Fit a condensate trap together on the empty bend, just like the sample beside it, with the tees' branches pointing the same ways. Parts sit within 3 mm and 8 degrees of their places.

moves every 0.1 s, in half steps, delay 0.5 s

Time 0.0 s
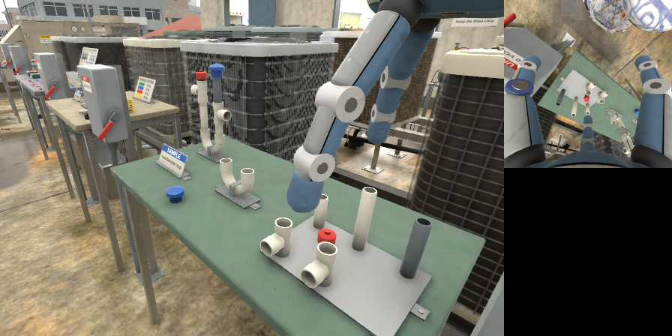C525 R525517291501600501421500561142t500418647i571541647m429541647e466441236

hold
B502503500
B506509500
B513519500
B519529500
B525537500
B529543500
B533549500
B535553501
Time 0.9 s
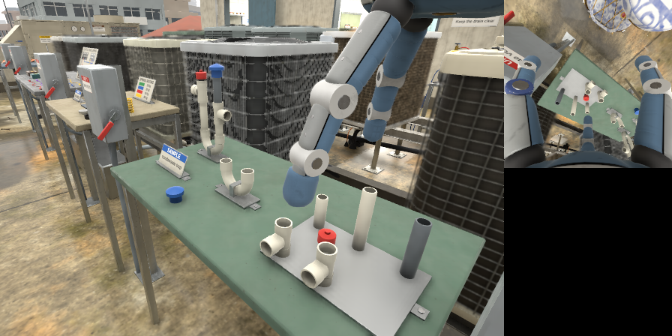C525 R524517294501600501421500561142t500418647i571541647m429541647e466441238

B537556501
B538556500
B537555500
B534551500
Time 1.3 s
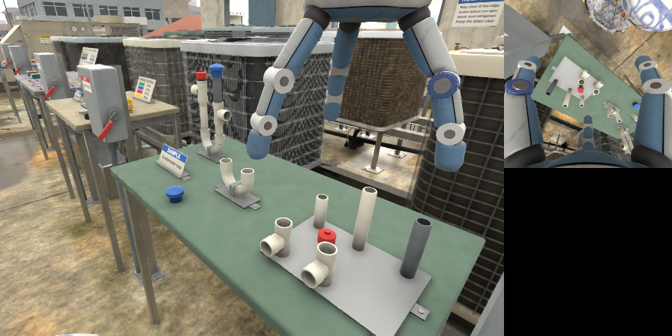C525 R518517313501600501421500561142t500418647i571541647m429541647e460441255

B531546500
B527540500
B522533501
B516525500
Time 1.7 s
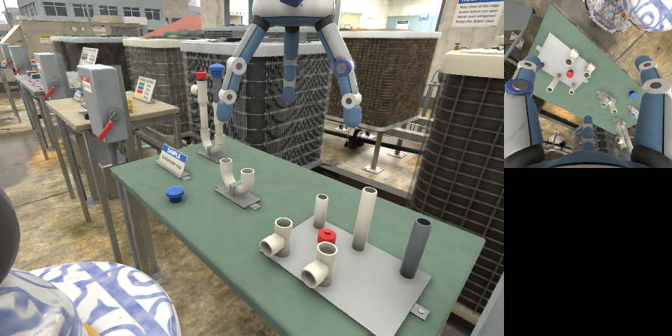C525 R509517340501600501421500561142t500418647i571541647m429541647e451441281

B510515500
hold
hold
hold
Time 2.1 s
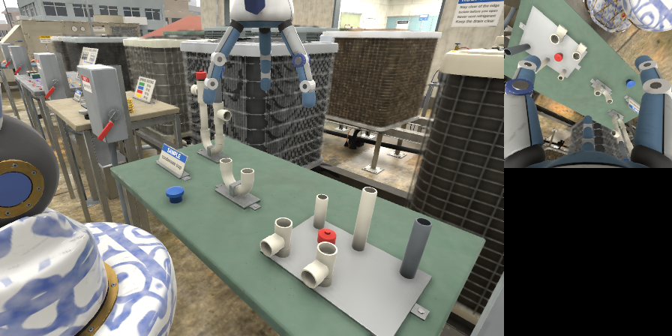C525 R501517362501600500421500561142t500418647i571541647m429541647e443441305

hold
R501502503500502500500
R513516505500510500500t500506500i495497500m505497500
R530534511500518500500t500512500i490494500m510494500
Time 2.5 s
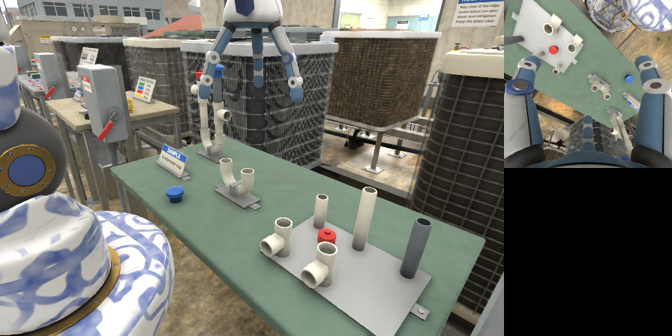C525 R499517368501600500421500561142t500418647i571541647m429541647e441441313

R546556520500524500500i490494500m510494500
R559570526500528500500t500509499i491495499m509495499
R564576529500532500500t500506500i491495500m509495500
R564578529500534500500t500506500i490495500m510495500
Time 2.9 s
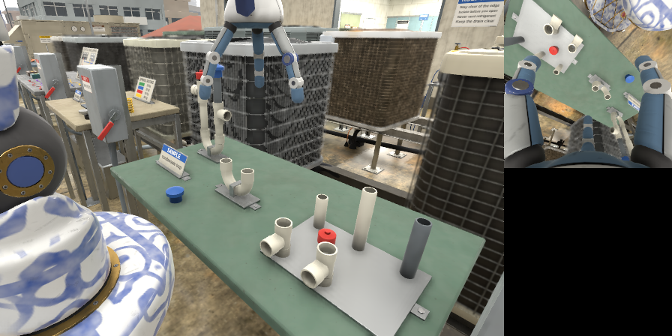C525 R500517368501600501422500562142t500418647i571541647m429541647e441441313

R565578527501536498500t500506500i490494500m510494500
R567578528501536498500t500507500i490494500m510494500
R567580528501536498500t500507500i490494500m510494500
R564582529501536498500t500508500i490494500m510494500
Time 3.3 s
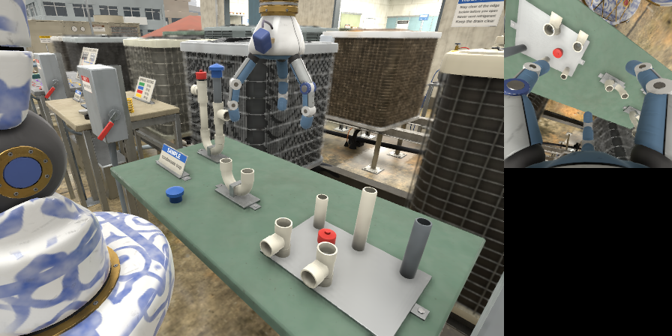C525 R510530373500600500435500576119t500432647i558534647m442534647e447442323

R560584527501534498500t500508500i490494500m510494500
R555582524501530498500t500509500i490494500m510494500
R541574517501528498500t500509500i496497500m504497500
R526560511501524498500t500509500i495497500m505497500
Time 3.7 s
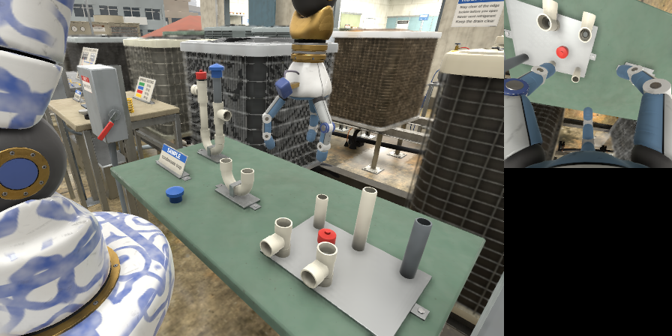C525 R524547378499600500456500590097t500439647i547527647m453527647e460449339

R511534506501514498500t500512500
R504510502t500504499i493496498m507496498
Rt500515496i479488492m522488492
Rt500503500i499500500m501500500
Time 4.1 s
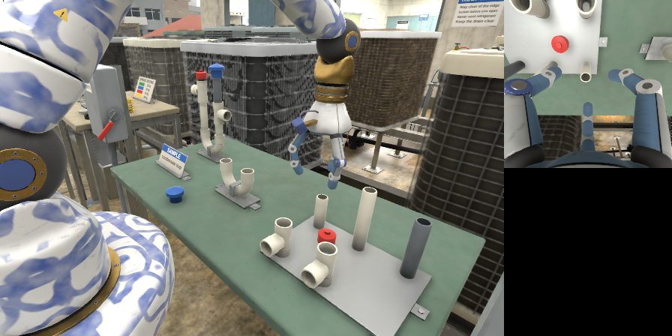C525 R537564384499600499479500598072t500449647i536520647m464520647e472460351

R500502500t500507499i495497499m505497499
R500512500t500498502i505503504m495503504
R501526498t500503501i499499502m501499502
R499538497
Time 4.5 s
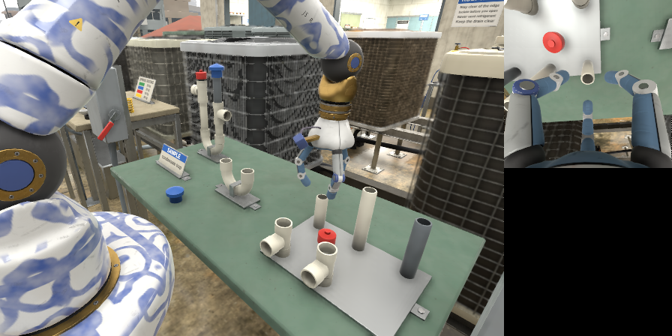C525 R539570385500600500488500599057t500460646i530517646m470517646e476465355

R499542497t500504500i496498500m504498500
R500538500t500505500i495498500m505497500e508518515
R500532500i495498500
R500522500t500504500i496498500m504498500
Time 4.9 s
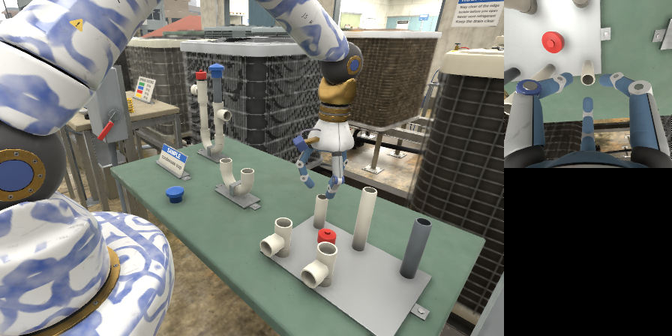C525 R539572385500600500488500599045t500466646i525514646m475514646e477466355

R500510500t500504500i496497500m505497500
Rt500504500i496497500
Rt500504500i496497500m504497500
Rt500504500i495497500m505497500
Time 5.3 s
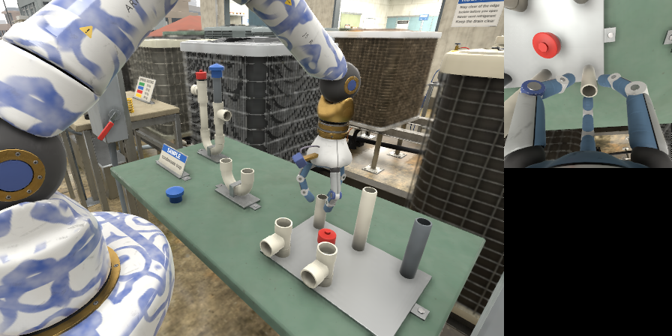C525 R539581384500600500487500599037t500470646i522513647m479512647e479469358

Rt500504500i500500499m501500499
Rt500504500m500501499
Rt500502500i500501499
Rt500505498i489494496m511494496
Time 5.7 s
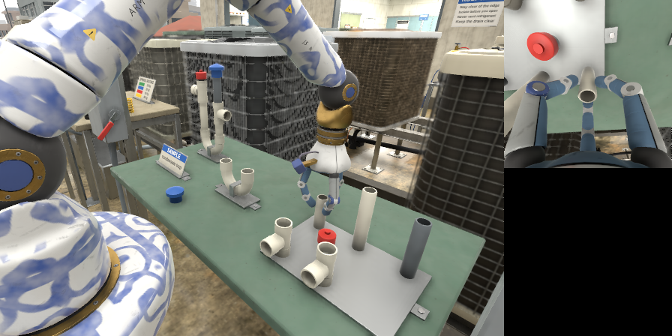C525 R539583385500600500487500599027t500475646i518510647m483510647e480471359

R500498500t500510495i482490491m518489491
R500486500
R500472500i484492492m516491492
R500454500500506500500m515492492
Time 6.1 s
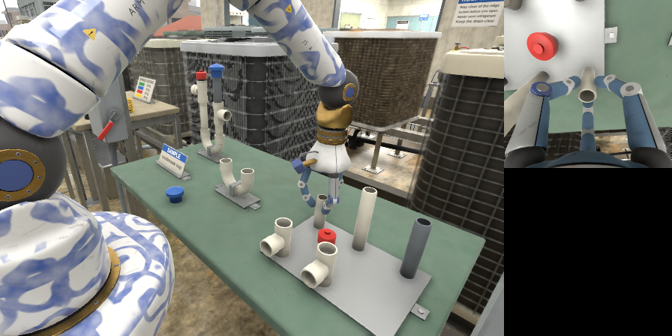C525 R539583384500600500487500599024t500479647i518510647m483510647e480471359

R497442501500512500500
R484440510500518500500
R466446523500522500500
R448454536498526499500
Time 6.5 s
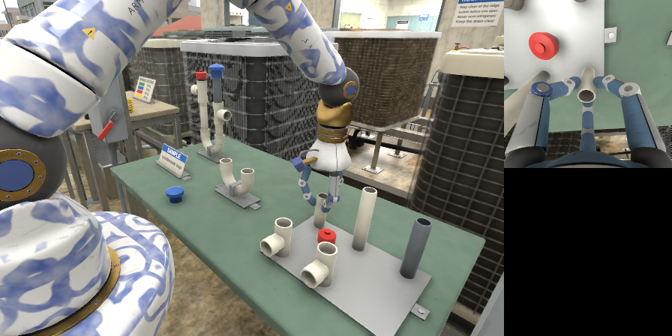C525 R539581384500600500487500599020t500480646i516508646m485508646e480470359

R435458543498528499500
R428462548499530502500t500512495i482492491m517491491
R425466549499532502500t500513494i480491490m519489489
R424468551500534500500t500515493i478490488m521488488
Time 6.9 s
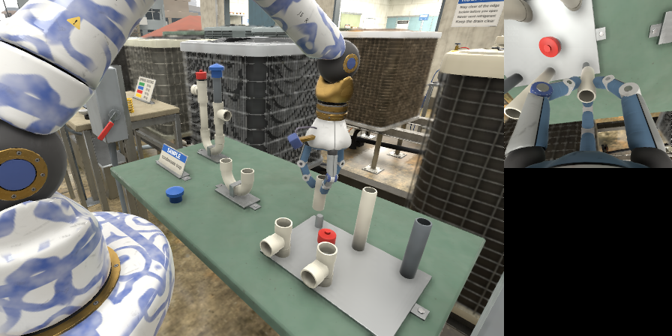C525 R537569386500600500498500600020t500480646i516508646m485508646e475465356

R422470550500534500500e444488507
R422474550500532500500
R428482548500530500500m521489487
R442496537499526502500
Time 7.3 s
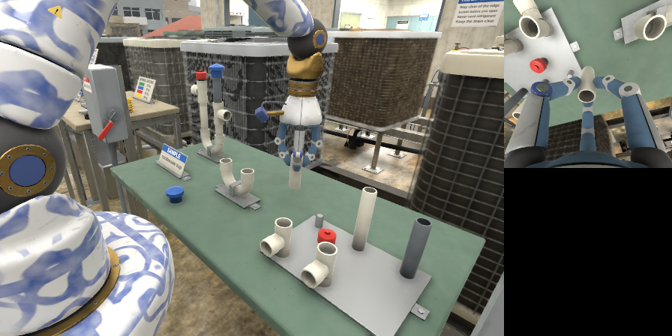C525 R522561395500600500519500598020t500480646i516508646m485508646e464459357

R461510527499522502500
R481510515502514501500
hold
hold
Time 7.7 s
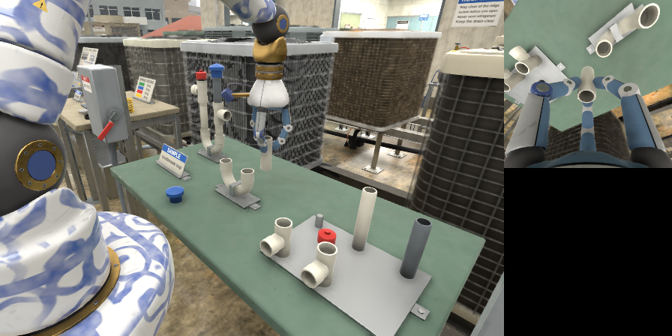C525 R506555406501600500542500591020t500480646i515508646m485508647e452457358

hold
R494502503498500499500
R490506506
R490510506497500501500
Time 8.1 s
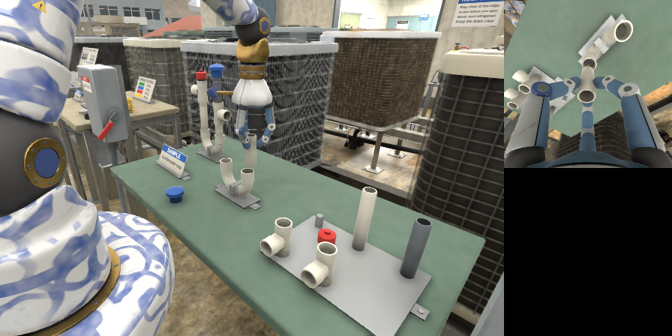C525 R499556412500600500554500584020t500480646i515508646m485508647e448457360

R494512503497500501500
R495514502
R497514501
R500516500
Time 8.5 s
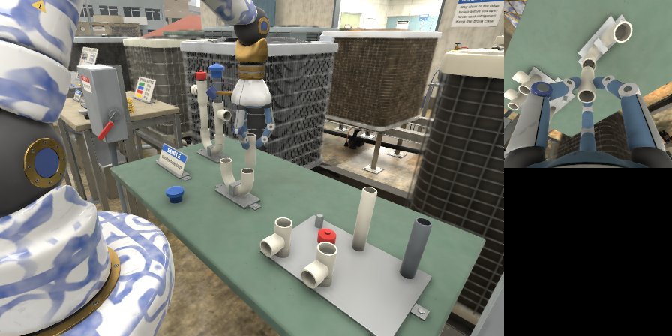C525 R498556412500600500554500584020t500480646i515508646m485508647e447457360

R501520498
R500524500
R500524500
R500524500
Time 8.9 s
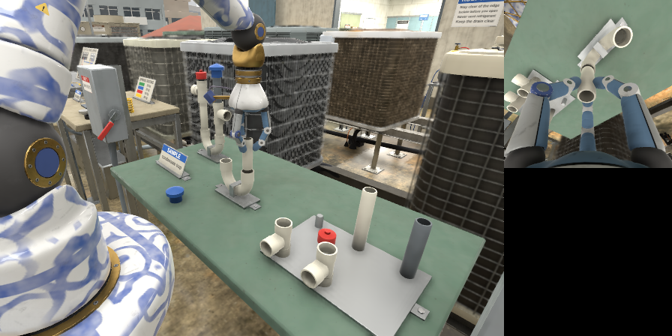C525 R496559413500600498554501584020t500480646i515508646m485508647e447458361

R500520500
hold
R500510500
hold
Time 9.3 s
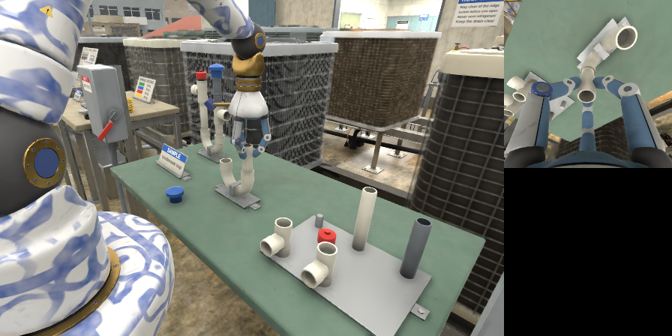C525 R497564413500600498554501584020t500480646i515508646m485508647e448460363

hold
R500508500t500508497i489494495m511495495
Rt500499500i499500500m501500500
R500506500i501500500m499500500
R500504500t500498500i501501500m499501500
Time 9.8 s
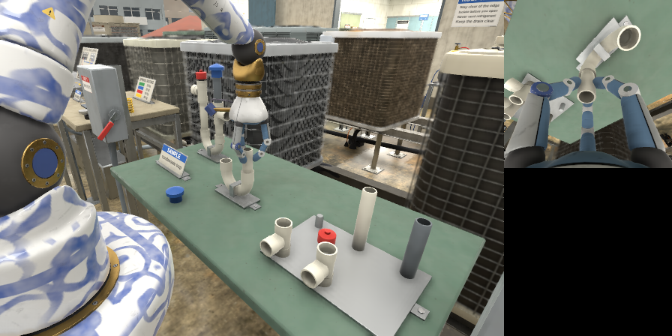C525 R497566413500600499554501584020t500480646i515508646m485508646e448461364

R500500500t500498500i501501500m499501500
R498494499t500498500i502501500m498501500
R500484500t500491500i510506500m490506500
R500472500t500486501i513508500m486508500
R500452500t500483501i516510500m484510500
R502440496t500489500
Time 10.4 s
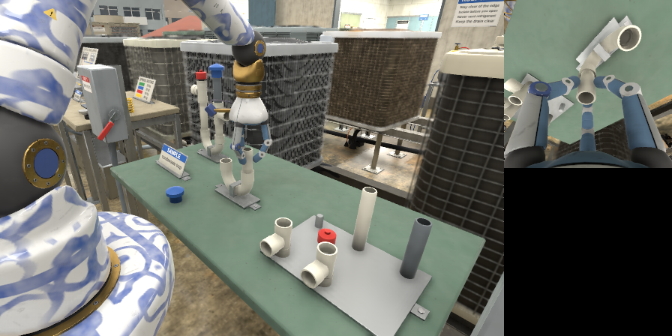C525 R497566413500600498554501584024t500477646i517509647m483509647e448461364

R508450480500508500500t500495500
R514472460500518500500
R524492440500526500500
R530506425500530500500e500484475
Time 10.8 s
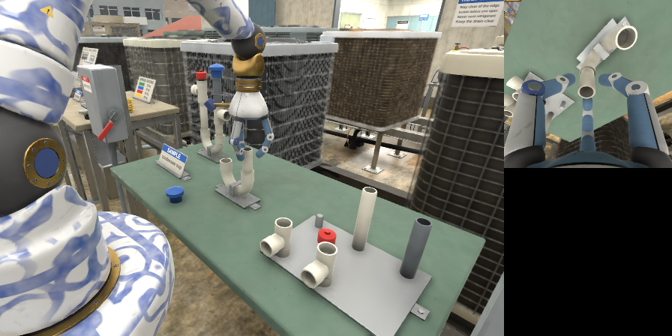C525 R497562413500600498554501584046t500467647i526515647m474514647e448460363

R531516419500532500500
R528520420500532500500
R531522419498534499500
R531522419498534499500
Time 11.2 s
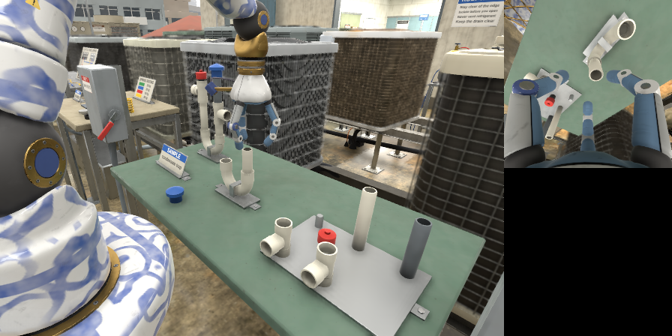C525 R499553407500600499561501579065t500459647i535520647m465520647e447455357

R530526421500534500500
R529528423501534498500
R529534427500532500500
R527540431500530500500
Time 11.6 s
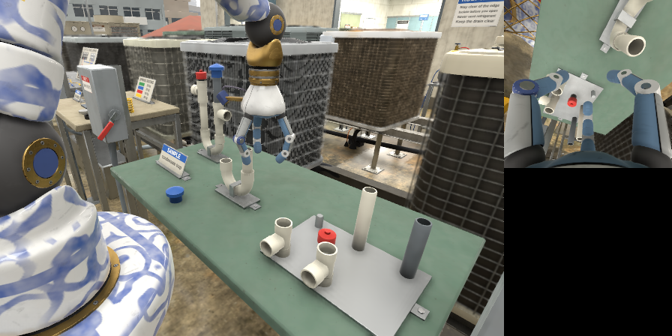C525 R505557390500600500578500562065t500459647i535520647m465520647e448452351

R521544448500528500500
R510542467498522499500
R506526485498512499500
hold
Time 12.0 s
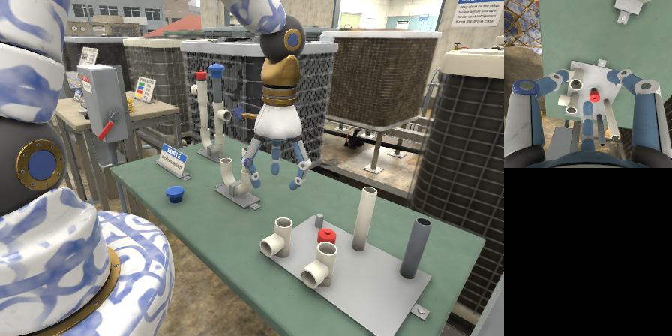C525 R511563373500600500591500540065t500459647i535520647m465520647e451451348

hold
hold
R498512499t500503500i497498500m503499500
R498524499t500505500i495497500m505497500
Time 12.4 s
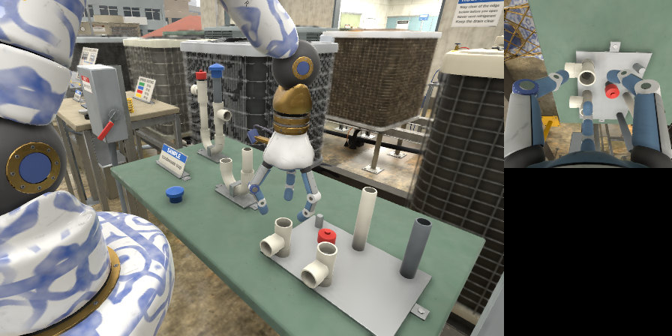C525 R515572363500600500597500523065t500459647i535520647m465520647e457453350

R498534499t500506500
R500538500t500506500i495497500m505497500
R500536500t500506500i495497500m505497500
R500528500t500506500i495497500m505497500
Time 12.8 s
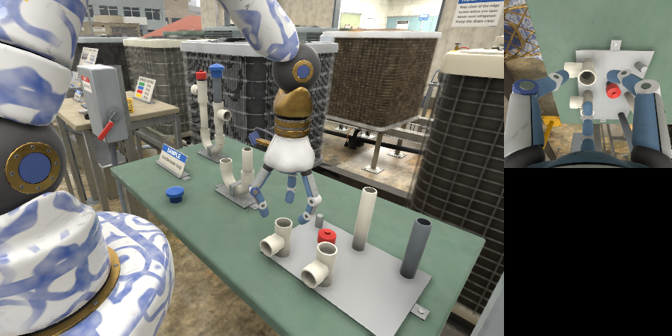C525 R515572363500600500597500522065t500459647i535520647m465520647e458453350

R500518500t500506500i495497500m505497500
R500510500t500506500i495497500m505497500
Rt500506500i495497500m505497500
Rt500506500i495497500m505497500
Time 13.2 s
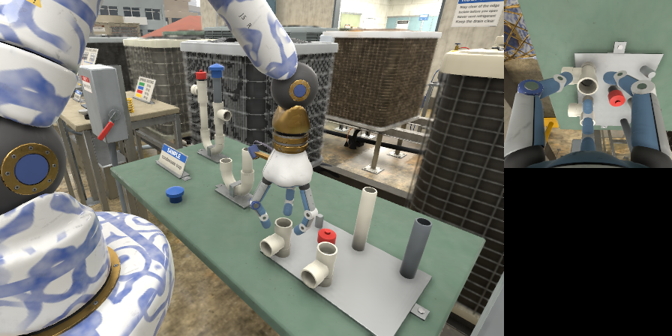C525 R515580363500600499597500523052t500466647i530517647m471517647e461456353

Rt500506500i495497500m505497500
Rt500506500i495497500m505497500
Rt500506498i494496497m507496497
R500498500t500515492i481489489m519489489
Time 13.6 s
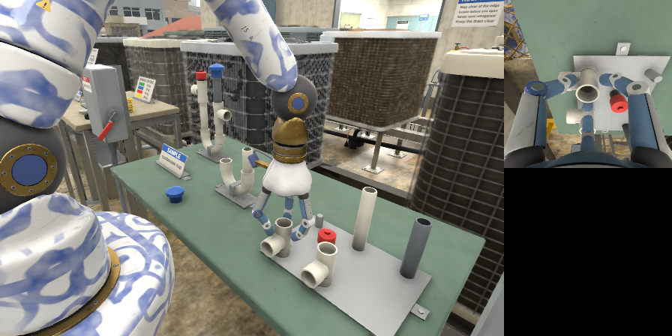C525 R515583363500600499597500523038t500473647i524514647m476514647e463458355

R500486500t500524486i471483480m530483479
R500470500t500527484i468482477m532481476
R500454500500492500500t500526485i468484478m531482478e475480483
R500444500500482500500t500520490i474487485m525485485e470476475
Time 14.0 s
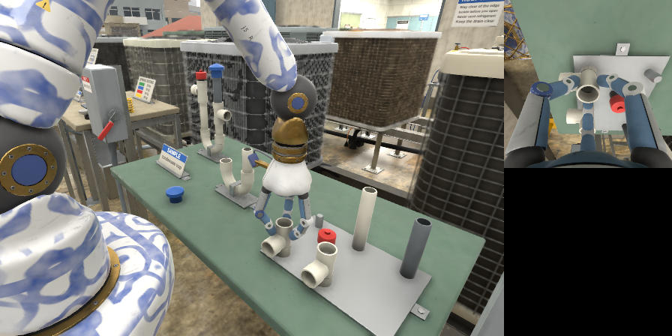C525 R515583363500600500597500523031t500478648i521512648m479512648e463458355

R497442505500478500500t500519491i475488486m523485486
R495448513500478500500t500521489i472486483m526483483
R492456523500476500500t500524487i469485479m529482479
R491460531500472500500t500525486i468484478m531481478
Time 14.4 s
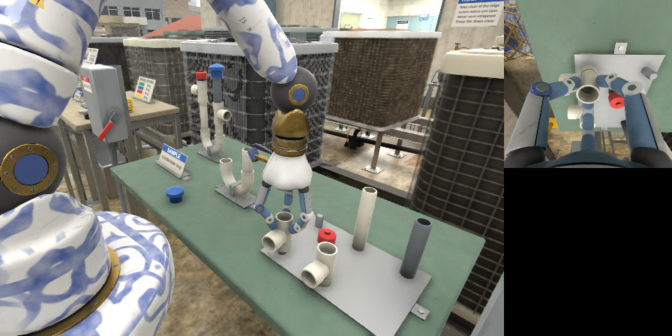C525 R515579363500600500597500523027t500479646i520510646m481511646e462457354

R488464536499468502500
R488468536499468502500
R486470540500466500500
R486470540500464500500
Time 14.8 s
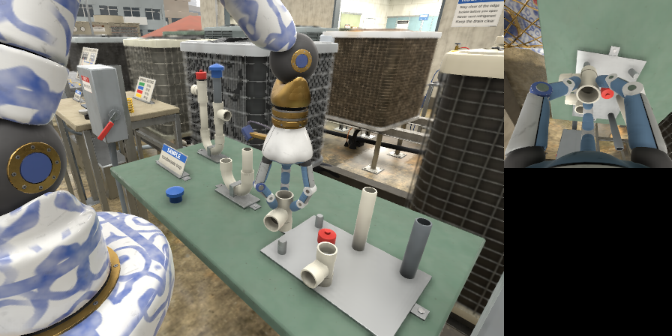C525 R514567365500600500592500538027t500479646i520510646m481511646e456452348

R485472542500462500500
R487474543502462501500t500520490i474488485m525485484
R485474542502462501500t500518492i476489487m523486487
R485474542500462500500
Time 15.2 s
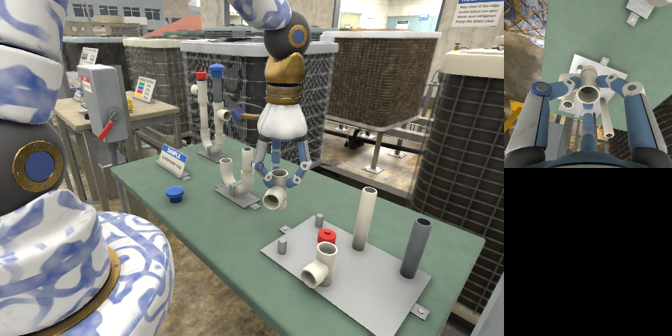C525 R512560372500600500581500559027t500479646i519510646m481511646e452450345

R484476544500460500500i476489487
R484478544499460502500
R486476544501462503500
R486476544502462501500
